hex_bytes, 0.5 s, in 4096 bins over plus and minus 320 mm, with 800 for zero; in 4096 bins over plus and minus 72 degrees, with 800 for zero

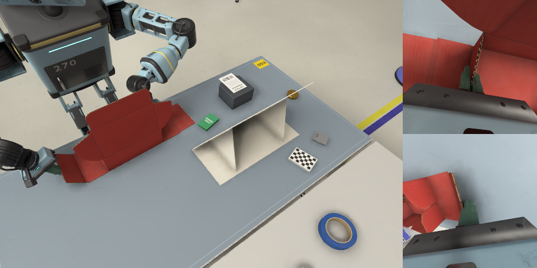R -509 844 467, 35 91 20, -73 41 -55, 0. L -188 861 677, 23 92 -33, -82 0 -57, 2. Base. Camera 879, 0 80 61, 100 0 0

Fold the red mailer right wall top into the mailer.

80272B7FC80C8347E3FEC800800800800800800FFF800802801
